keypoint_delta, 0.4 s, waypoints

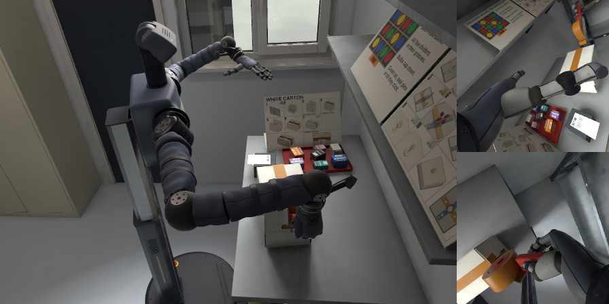R 155 717 669, -22 63 75, 21 78 -59, 14, tips 22 31 124, 21 62 126, 5 59 124, -12 51 118, -17 30 73. L 63 641 1457, 20 96 -19, -70 27 66, 96, tips 122 -4 33, 27 -144 97, 4 -154 102, -17 -144 98, -39 -124 84. Base. Camera 1095, -4 57 82, 100 8 0

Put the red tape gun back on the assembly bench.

R612479597506544465516514485t500541478i498472487m499488495r501496498l501500500 L500500500t500500501m500500499r499497496l499500499 B500500500
